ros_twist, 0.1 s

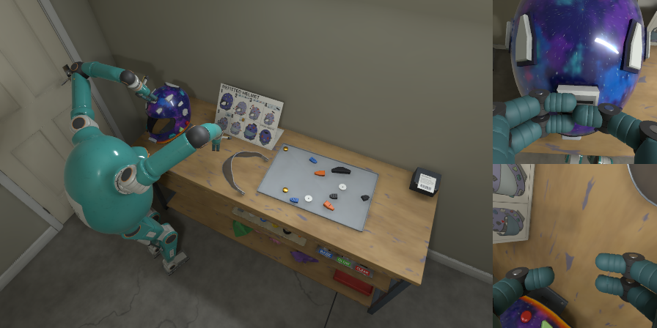R 552 -127 930, 26 43 -87, -68 -55 -48, 36, tips 0 -27 130, 12 26 131, -12 26 131. L 424 234 1119, 40 11 -91, 28 -96 1, 0, tips 0 7 125, 12 -7 125, -12 -8 127. Base. Camera -132 -1114 2211, 42 46 -79, 70 -72 -5

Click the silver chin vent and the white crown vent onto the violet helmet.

right_twist: {linear: {x: 0.000, y: 0.000, z: 0.000}, angular: {x: 0.00, y: 0.00, z: 0.00}}
right_gripper: {position: 0.036}
right_thumb: {thumb_x: 0.000, thumb_y: 0.000, thumb_z: 0.000}
right_index: {index_x: 0.000, index_y: 0.000, index_z: 0.000}
right_middle: {middle_x: 0.000, middle_y: 0.000, middle_z: 0.000}
left_twist: {linear: {x: -0.021, y: -0.003, z: 0.039}, angular: {x: 0.00, y: 0.00, z: 0.00}}
left_gripper: {position: 0.000}
left_thumb: {thumb_x: 0.000, thumb_y: 0.000, thumb_z: 0.000}
left_index: {index_x: 0.000, index_y: 0.000, index_z: 0.000}
left_middle: {middle_x: 0.000, middle_y: 0.000, middle_z: 0.000}
cmd_vel: {linear: {x: 0.003, y: 0.001}, angular: {z: 0.00}}
